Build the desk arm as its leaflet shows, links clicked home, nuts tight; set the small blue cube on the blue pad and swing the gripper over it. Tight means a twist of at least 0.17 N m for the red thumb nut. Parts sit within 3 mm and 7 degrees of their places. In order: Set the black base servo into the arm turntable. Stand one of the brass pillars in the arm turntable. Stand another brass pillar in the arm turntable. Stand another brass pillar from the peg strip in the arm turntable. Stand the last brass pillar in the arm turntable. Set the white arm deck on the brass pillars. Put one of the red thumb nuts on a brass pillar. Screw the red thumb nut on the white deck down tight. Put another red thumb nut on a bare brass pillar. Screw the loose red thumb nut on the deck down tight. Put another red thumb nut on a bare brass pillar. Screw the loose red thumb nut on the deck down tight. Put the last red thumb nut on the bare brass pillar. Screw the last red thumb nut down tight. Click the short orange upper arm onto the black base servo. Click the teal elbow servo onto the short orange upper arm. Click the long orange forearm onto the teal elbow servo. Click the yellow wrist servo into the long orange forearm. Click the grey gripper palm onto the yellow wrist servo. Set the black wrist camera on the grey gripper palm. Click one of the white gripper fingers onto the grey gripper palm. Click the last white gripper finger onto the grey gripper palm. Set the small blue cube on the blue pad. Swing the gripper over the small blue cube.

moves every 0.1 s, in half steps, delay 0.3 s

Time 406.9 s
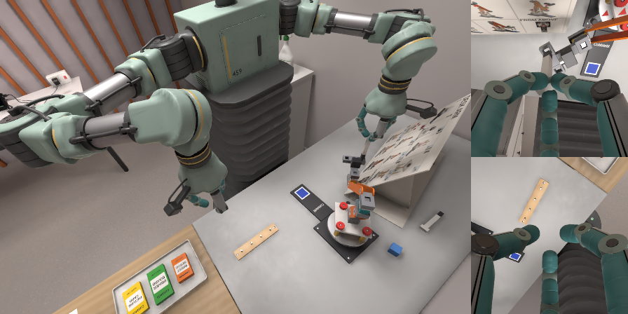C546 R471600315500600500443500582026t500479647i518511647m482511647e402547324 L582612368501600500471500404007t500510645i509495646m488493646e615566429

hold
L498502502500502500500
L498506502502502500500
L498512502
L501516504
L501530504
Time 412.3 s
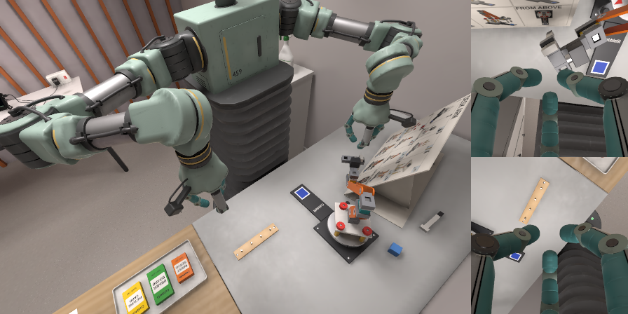C546 R472600315500600500443500582026t500479647i518511647m482511647e402547324 L576622377501600500470501405021t500519646i516491646m484491646e616574434

L455520571
L466514552
L479508530
L491502516
hold
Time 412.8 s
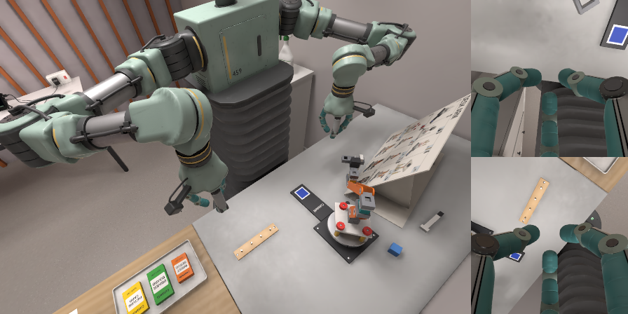C546 R472600316500600500443500582026t500479647i518511647m482511647e402547324 L564628396501600500470501405022t500519646i516491646m483490647e617578439

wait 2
L500498502 B500500499
B499500494
B498500483
B496501471
B495501459
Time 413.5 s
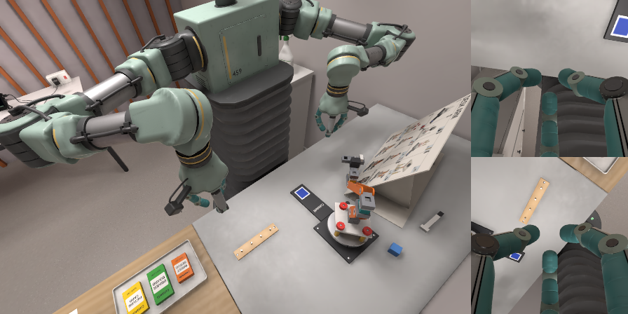C546 R472600316500600500444500583026t500479647i518511647m482511647e401547324 L563629397501600501470501405022t500519646i516491646m483490647e617578439

B493502448
B492502438
B491502430
B491502424
B490503420
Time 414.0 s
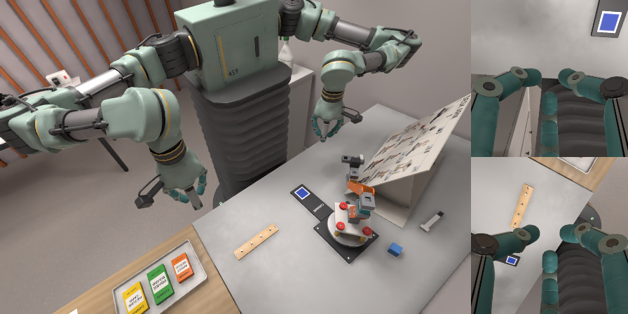C546 R453600321500600500455500589026t500479647i518511647m482511647e383547341 L555629389501600501457501410022t500519646i516491646m483490647e613578421

B490503419
B490502419
B490502421
B490502425
B491502432
